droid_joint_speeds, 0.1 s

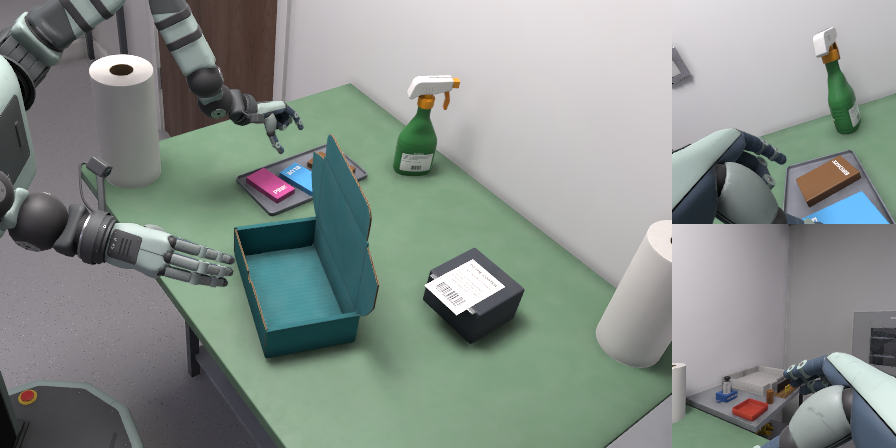R joints 161 74 54 142 66 39 23, 487 -281 373, 77 38 -51, 61 -68 41, 81, tips 13 -10 103, 18 89 104, 3 90 105, -11 90 102. L joints 133 16 6 114 37 37 59, 572 347 124, 54 -6 -84, -47 -84 -25, 44, tips 13 -1 104, 13 -78 105, 5 -37 62, -8 -34 55. Torso joints 824. Base. Camera 596 -931 1017, 6 75 -66, 99 1 10

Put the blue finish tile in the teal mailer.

[-0.02, -0.01, -0.01, 0.00, -0.02, 0.02, 0.00, 0.00, 0.000, 0.000, 0.000, 0.000, 0.000, 0.000, 0.000, 0.000, 0.000, 0.000, 0.000, 0.000, -0.03, 0.51, -0.37, -0.30, -1.18, -0.49, -1.11, 0.46, 0.000, 0.000, 0.000, 0.000, 0.000, 0.000, 0.000, 0.000, 0.000, 0.000, 0.000, 0.000, 0.005, 0.000, 0.000, 0.00]
